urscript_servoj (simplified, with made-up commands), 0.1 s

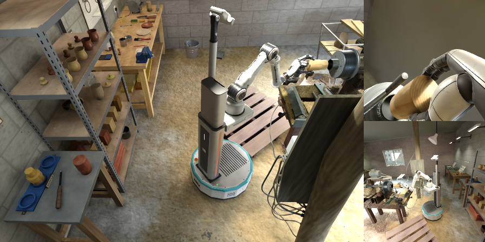R joints 1 41 114 64 -129 13, 774 -108 318, 80 -60 3, 18 28 94, 80, tips 21 13 176, 34 115 178, 9 115 178, -14 61 80, -31 59 72. Torso joints 574. Base. Camera -950 -909 1387, 34 60 -72, 84 -54 -5
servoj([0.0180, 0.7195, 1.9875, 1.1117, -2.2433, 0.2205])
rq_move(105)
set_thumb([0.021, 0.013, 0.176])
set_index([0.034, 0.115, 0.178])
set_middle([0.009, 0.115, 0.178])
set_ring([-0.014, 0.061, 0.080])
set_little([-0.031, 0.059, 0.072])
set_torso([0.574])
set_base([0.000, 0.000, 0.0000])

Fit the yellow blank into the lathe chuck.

servoj([0.0284, 0.7644, 1.9043, 1.0817, -2.2021, 0.1833])
rq_move(133)
set_thumb([0.023, 0.045, 0.172])
set_index([0.033, 0.101, 0.177])
set_middle([0.009, 0.101, 0.175])
set_ring([-0.014, 0.061, 0.079])
